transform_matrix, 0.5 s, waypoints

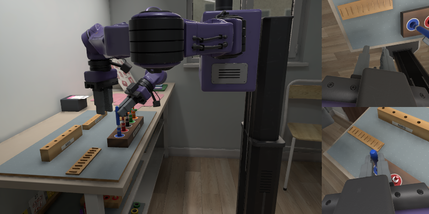R 422 105 938, 58 57 -58, 70 -71 0, 12. L 431 234 986, 0 0 -100, -39 -92 0, 25. Base. Camera 158 915 1183, 13 -96 -26, -99 -13 -3
right matrix: 0.413 0.702 0.581 0.422 0.406 -0.713 0.572 0.105 0.815 -0.001 -0.579 0.938; gripper: 0.012
left matrix: 0.922 -0.387 -0.001 0.431 -0.387 -0.922 -0.001 0.234 0.000 0.001 -1.000 0.986; gripper: 0.025
base: 0.000 0.000 0.000

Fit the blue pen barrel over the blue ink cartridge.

right matrix: 0.413 0.702 0.580 0.421 0.406 -0.713 0.572 0.105 0.815 -0.001 -0.579 0.933; gripper: 0.000
left matrix: 0.922 -0.387 -0.001 0.431 -0.387 -0.922 0.000 0.234 0.000 0.001 -1.000 0.986
